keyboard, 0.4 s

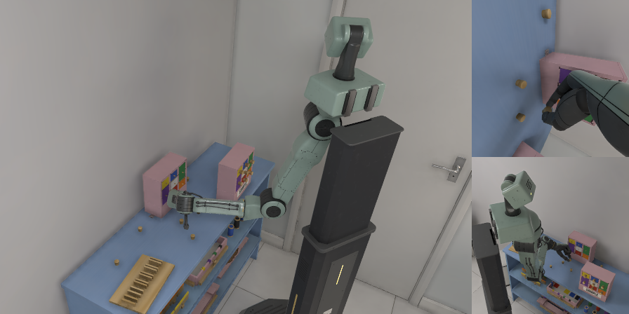R -122 1290 1468, 44 57 69, -89 18 42, 4, tips 20 40 148, 21 71 150, 8 54 76, -14 52 67. Base. Camera 1375, 4 57 82, 100 -8 0

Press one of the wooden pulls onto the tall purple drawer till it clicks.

> a2 r4 s3 i6 q10 l11 x4
